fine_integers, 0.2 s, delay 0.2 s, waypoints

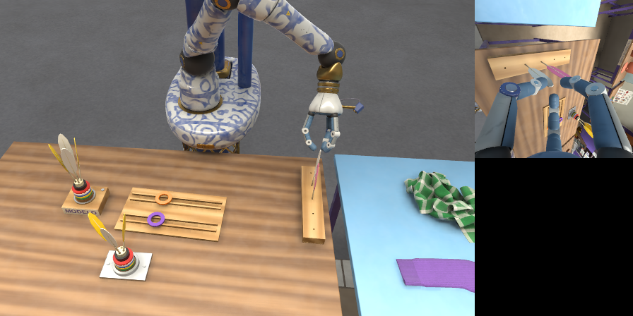R 356 391 186, 57 -3 -82, 70 -51 51, 26, tips 0 -20 146, 18 10 146, -18 11 146. Base. Camera 1155 207 885, -72 -5 -69, -7 100 1
35641,39150,18585,23688,13395,7267,2551,0,-2045,14623,1793,1019,14632,-1830,1069,14626,0,0,0

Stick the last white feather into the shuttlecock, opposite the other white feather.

35710,39173,15759,23579,13659,7258,2559,0,-2053,14622,1814,1010,14632,-1841,1067,14622,81,-52,7
